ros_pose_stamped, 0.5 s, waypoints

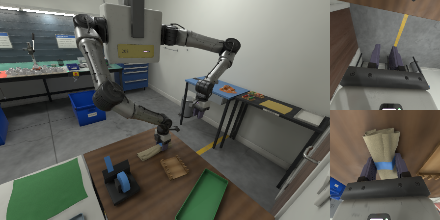R 349 65 18, 1 0 -100, 98 18 1, 48. L 380 280 209, 0 0 -100, -99 -14 0, 25. Base. Camera 938 -286 644, -75 45 -48, 47 88 8
right_pose: {position: {x: 0.3486, y: 0.0650, z: 0.0179}, orientation: {x: 0.640, y: 0.768, z: 0.003, w: 0.001}}
right_gripper: {position: 0.0478}
left_pose: {position: {x: 0.3795, y: 0.2796, z: 0.2088}, orientation: {x: -0.755, y: 0.656, z: 0.000, w: 0.001}}
left_gripper: {position: 0.0249}
base: {forward: 0.0000, left: 0.0000, turn_left: 0.000}

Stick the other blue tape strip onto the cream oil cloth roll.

right_pose: {position: {x: 0.3486, y: 0.0649, z: 0.0218}, orientation: {x: 0.639, y: 0.769, z: -0.002, w: -0.001}}
right_gripper: {position: 0.0620}
left_pose: {position: {x: 0.3792, y: 0.2801, z: 0.2084}, orientation: {x: -0.755, y: 0.656, z: 0.000, w: 0.001}}
base: {forward: -0.0005, left: -0.0001, turn_left: 0.000}
